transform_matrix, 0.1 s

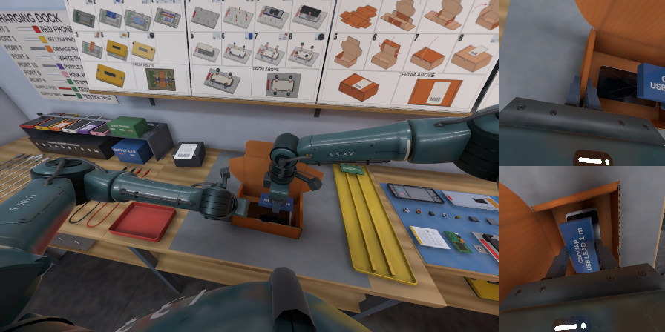R 452 -13 86, 10 -1 -99, -99 6 -11, 50. L 440 121 44, 57 -4 -82, -6 -100 0, 9. Base. Camera 113 15 509, 75 14 -65, 18 -98 0
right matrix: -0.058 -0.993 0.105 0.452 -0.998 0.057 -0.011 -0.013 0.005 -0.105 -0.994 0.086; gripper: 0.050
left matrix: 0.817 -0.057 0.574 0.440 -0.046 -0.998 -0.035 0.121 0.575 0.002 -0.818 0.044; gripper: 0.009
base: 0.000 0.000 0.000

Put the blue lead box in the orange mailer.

right matrix: -0.057 -0.992 0.111 0.454 -0.998 0.056 -0.006 -0.008 0.000 -0.112 -0.994 0.042; gripper: 0.045
left matrix: 0.817 -0.058 0.574 0.440 -0.047 -0.998 -0.034 0.121 0.575 0.001 -0.818 0.044; gripper: 0.000
